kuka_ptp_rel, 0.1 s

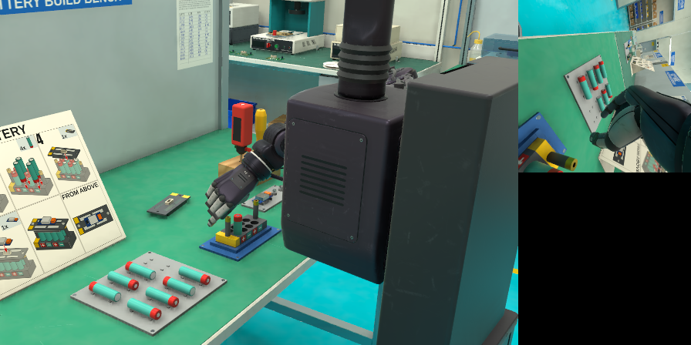R joints 86 69 -111 128 78 -23 -52, 414 -131 96, 54 10 -84, -16 99 2, 16, tips 13 19 104, 13 60 106, 6 37 62, -9 34 55, -18 33 50. Torso joints 650. Base. Camera -317 674 605, 58 -74 -35, -78 -62 3

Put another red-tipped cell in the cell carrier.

PTP_REL {A1 1.30, A2 -5.32, A3 0.36, A4 -1.48, A5 2.25, A6 -3.56, A7 5.34}
GRIP(16.5)
SET_torso({t1 -5.1})
